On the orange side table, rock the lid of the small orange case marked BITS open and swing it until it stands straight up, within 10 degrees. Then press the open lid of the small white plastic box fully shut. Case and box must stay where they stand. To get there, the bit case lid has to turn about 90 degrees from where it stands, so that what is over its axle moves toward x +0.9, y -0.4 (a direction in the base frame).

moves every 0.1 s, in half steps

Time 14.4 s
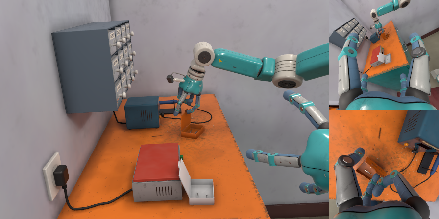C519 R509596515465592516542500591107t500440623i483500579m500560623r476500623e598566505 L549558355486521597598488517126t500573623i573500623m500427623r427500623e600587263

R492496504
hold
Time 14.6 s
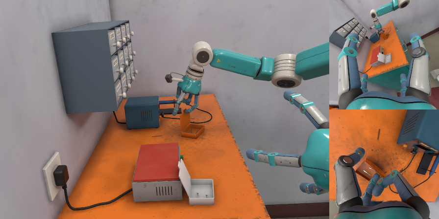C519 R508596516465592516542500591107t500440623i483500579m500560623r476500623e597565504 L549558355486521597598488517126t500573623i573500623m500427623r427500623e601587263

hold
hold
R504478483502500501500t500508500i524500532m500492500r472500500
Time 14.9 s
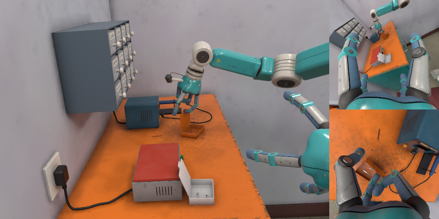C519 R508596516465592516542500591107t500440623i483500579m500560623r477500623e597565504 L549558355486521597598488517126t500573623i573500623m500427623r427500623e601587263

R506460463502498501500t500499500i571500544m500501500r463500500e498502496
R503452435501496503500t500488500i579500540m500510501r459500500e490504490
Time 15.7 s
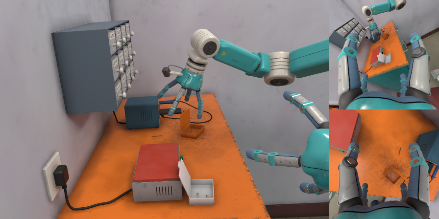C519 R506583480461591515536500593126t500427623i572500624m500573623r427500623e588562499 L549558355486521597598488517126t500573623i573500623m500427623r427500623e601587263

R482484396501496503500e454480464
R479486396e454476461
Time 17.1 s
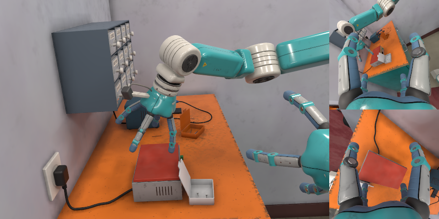C519 R484580421457589513528500596126t500427623i573500623m500573623r427500623e562548458 L549558355486521597598488517126t500573623i573500623m500427623r427500623e601587263

hold
hold
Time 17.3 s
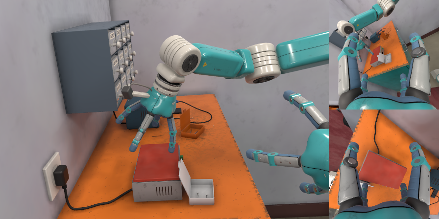C519 R484580421456589513528500596126t500427623i573500623m500573623r427500623e562548458 L549558355486521597598488517126t500573623i573500623m500427623r427500623e601587263

hold
R502520501
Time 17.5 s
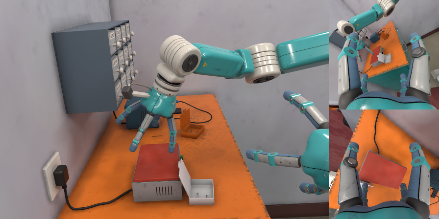C519 R484580421456589513528500596126t500427623i573500623m500573623r427500623e562548459 L549558355486521597598488517126t500573623i573500623m500427623r427500623e601587263

R502542501
R514548500
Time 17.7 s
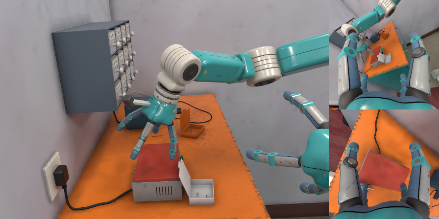C519 R484585421457589513528500596126t500427623i573500623m500573623r427500623e562550459 L549558355486521597598488517126t500573623i573500623m500427623r427500623e601587263

R532538500
R547522498
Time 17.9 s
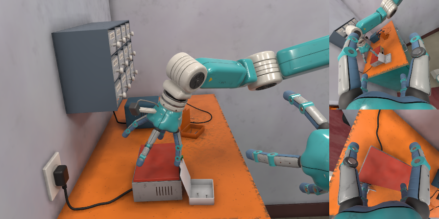C519 R488590421456589513528500596126t500427623i573500623m500573623r427500623e564553461 L549558355486521597598488517126t500573623i573500623m500427623r427500623e601587263

R558506496
R562506494
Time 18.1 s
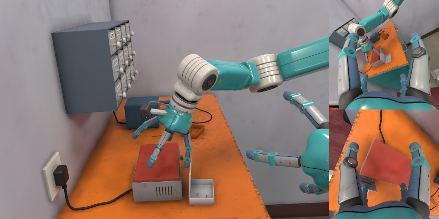C519 R493590420456589513528500596126t500427623i573500623m500573623r427500623e566556465 L549558355486521597598488517126t500573623i573500623m500427623r427500623e601587263

R562518494e516516533
R555532494e517518528
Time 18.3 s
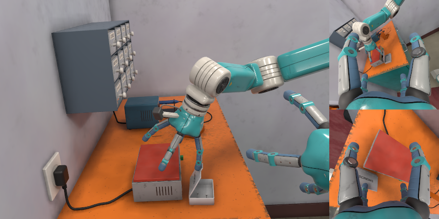C519 R501593420456589513528500596126t500427623i573500623m500573623r427500623e567558468 L549558355486521597598488517126t500573623i573500623m500427623r427500623e601586263

R547538495
R534542496
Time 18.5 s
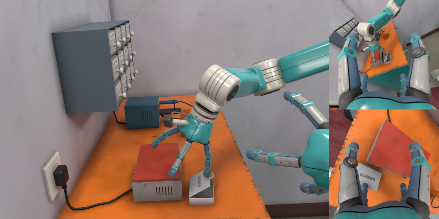C519 R504597419456589513528500596126t500427623i573500623m500573623r427500623e569561470 L549558355486521597598488517126t500573623i573500623m500427623r427500623e601586263

R521540497
R511532498
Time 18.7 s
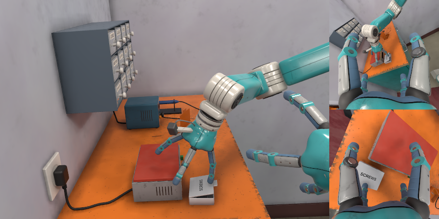C519 R507602419456589513528500596126t500427623i573500623m500573623r427500623e571563471 L549558355486521597598488517126t500573623i573500623m500427623r427500623e601586263

R506524499
R503520499
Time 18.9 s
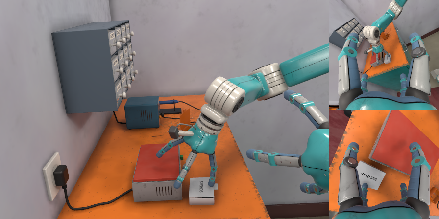C519 R507604419456589513528500596126t500427623i573500623m500573623r428500623e571564471 L549558355486521597598488517126t500573623i573500623m500427623r427500623e601586263

R502524501
R502524501
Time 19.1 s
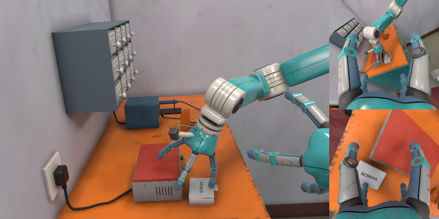C519 R507604419457590512528500596126t500427623i573500623m500573623r429500624e571565471 L550558355486521597598488517126t500573623i573500623m500427623r427500623e601586263

hold
Rr497500499
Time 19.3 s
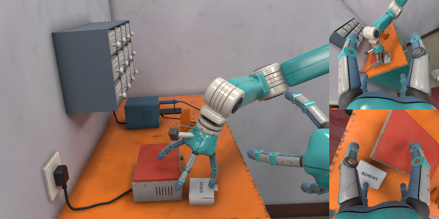C519 R508605419458590512528500596126t500427623i573500623m500573623r430500624e571565471 L550558355486521597598488517126t500573623i573500623m500427623r427500623e601586263

Rr496500499
R499516502r495500499
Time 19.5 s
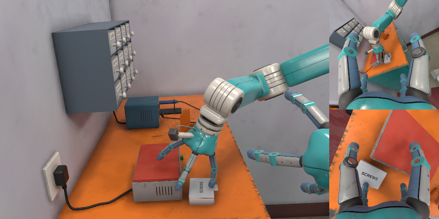C519 R508605419459590512528500596126t500427623i573500623m500573623r430500624e571565471 L550558355486521597598488517126t500573623i573500623m500427623r427500623e601586263

R499504502
R499488502r494500498
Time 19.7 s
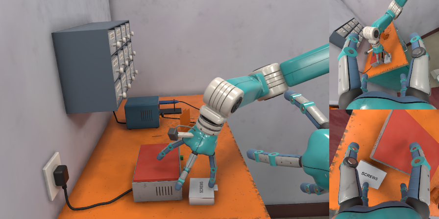C519 R508605419459590512528500596126t500427623i573500623m500573623r430500625e571565471 L549558355486521597598488517126t500573623i573500623m500427623r427500623e601587263

R502464501
R506440499r498500499
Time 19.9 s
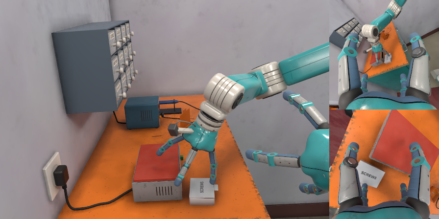C519 R508600419457590513528500596126t500427623i573500623m500573623r425500623e571563471 L549558355486521597598488517126t500573623i573500623m500427623r427500623e601587263

R517424497r501500500e485456512
R527416492e484446516
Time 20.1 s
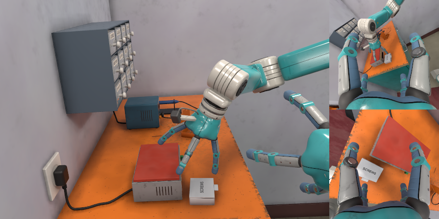C519 R510592419456589513528500596126t500427623i573500623m500573623r426500623e569559473 L549558355486521597598488517126t500573623i573500623m500427623r427500623e601587263

R539416488r502500500e483434515
R546426485r501500500e486426517
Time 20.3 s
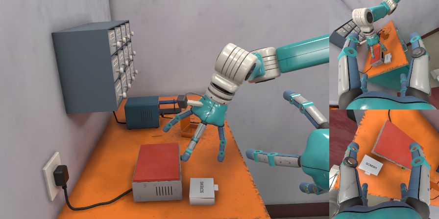C519 R513585417456589513528500596126t500427623i573500623m500573623r427500623e567552474 L549558355486521597598488517126t500573623i573500623m500427623r427500623e601587263

R542444488e490432515
R532464493e495454511
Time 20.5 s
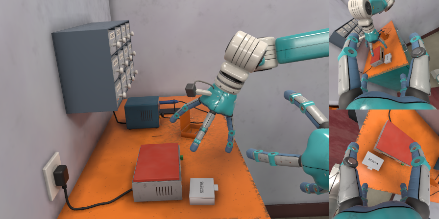C519 R518578416456589513528500596126t500427623i573500623m500573623r428500623e566545476 L549558355486521597598488517126t500573623i573500623m500427623r427500623e601586263

R518482495e497476505
hold
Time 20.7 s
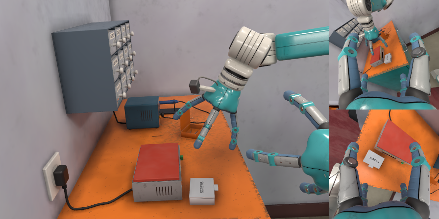C519 R519577416456589513528500596126t500427623i573500623m500573623r428500623e566542476 L549558355486521597598488517126t500573623i573500623m500427623r427500623e601587263

hold
hold
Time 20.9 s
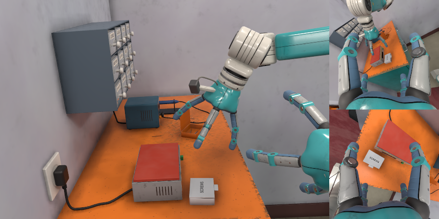C519 R519577416456589513528500596126t500427623i573500623m500573623r428500623e566541476 L549558355486521597598488517126t500573623i573500623m500427623r427500623e600587263

hold
hold
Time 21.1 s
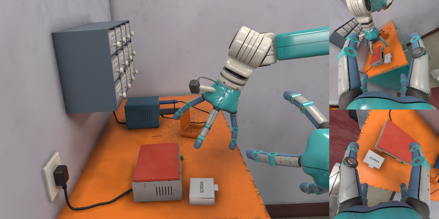C519 R519577416456589513528500596126t500427623i573500623m500573623r428500623e566541476 L549558355486521597598488517126t500573623i573500623m500427623r427500623e600587263

hold
hold
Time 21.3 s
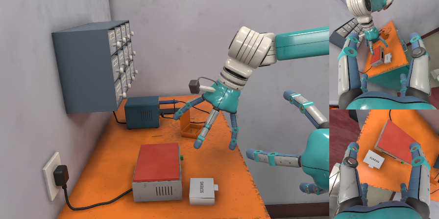C519 R519577416456589513528500596126t500427623i573500623m500573623r428500623e566541476 L549558355486521597598488517126t500573623i573500623m500427623r427500623e600587263

hold
hold
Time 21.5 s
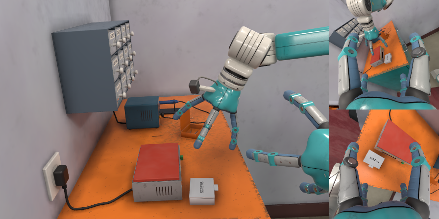C519 R519577416456589513528500596126t500427623i573500623m500573623r428500623e566541476 L549558355486521597598488517126t500573623i573500623m500427623r427500623e600587263

done
